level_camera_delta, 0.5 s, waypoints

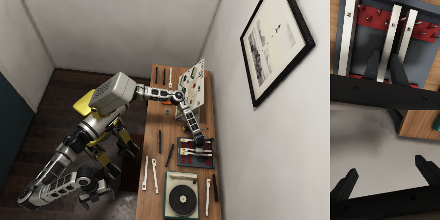R -180 1089 133, 23 91 -36, 93 -9 37, 110. L 394 1358 506, 26 97 -1, -5 0 -100, 21. Base. Camera 1404, 10 85 51, 99 -11 0

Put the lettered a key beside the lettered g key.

L497481503500499500495 B500500500
